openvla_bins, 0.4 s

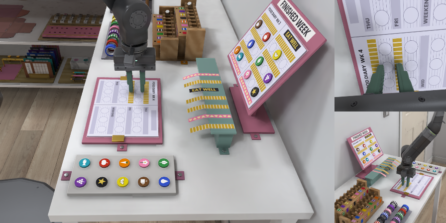R -90 -71 888, -2 75 66, -100 1 -4, 22. Camera 564, 5 -75 -66

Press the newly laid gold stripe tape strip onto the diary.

127 133 131 128 128 128 51
